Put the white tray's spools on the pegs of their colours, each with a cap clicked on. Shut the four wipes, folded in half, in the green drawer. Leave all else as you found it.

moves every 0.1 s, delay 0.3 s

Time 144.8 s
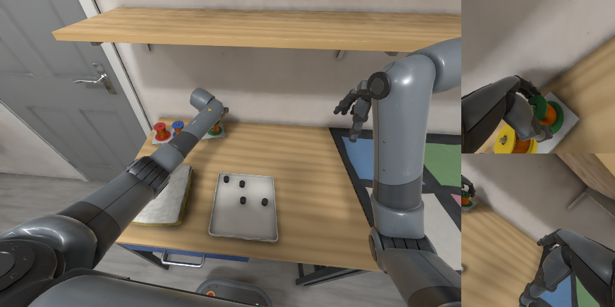C549 R579577345500600500515500599096t517487622i529606623m506607625r482607621e586601270 L477637417499600500491500400067t517495624i527411625m506412624r487459564e447590308 E509549

L499491499
L500480498
L501469494
L504465487t500498500i500502500m500502501
L509476475500501500500t500497500i500501500m500502500
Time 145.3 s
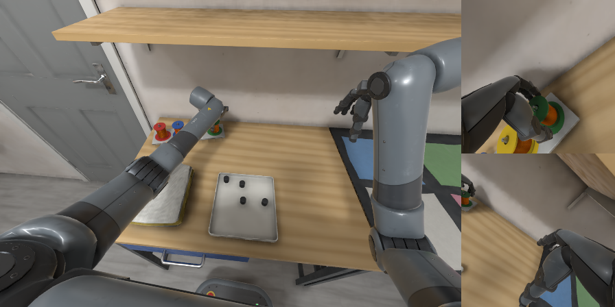C549 R579577345500600500515500599096t517487622i529606623m506607625r482607621e586601270 L477635417499600500491500400068t517496624i527411625m506411624r487460567e446590308 E509549

L514492464500502500500t500489500i500504500m500505500r500500498
L516501457499503500500t500497500m500503500r500500501
L517502457499503500500t500493500i500504500m500504500r500500499
L517503457499503500500t500501500i500501500m500502500r500500501
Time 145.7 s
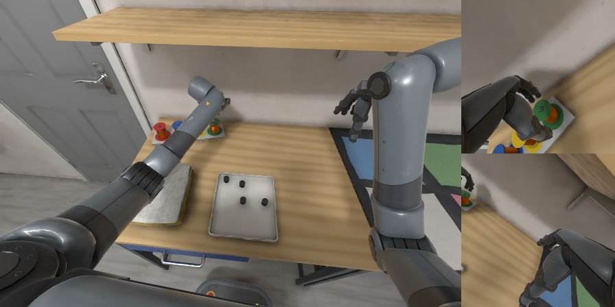C549 R579577345500600500515500599096t517487622i529606623m506607625r482607621e586601270 L480624409499600501490501400065t517494624i527412625m506413625r487460567e443593306 E509549

L518504457499503500500t500497500i500501500m500502500
L518503457499503499500t500490499i500505500m500505499r500500498
L518503456499503499500t500498500i500504500m500503500r500500501
L517503456499502500500t500497500m500503500r500501500e496515479
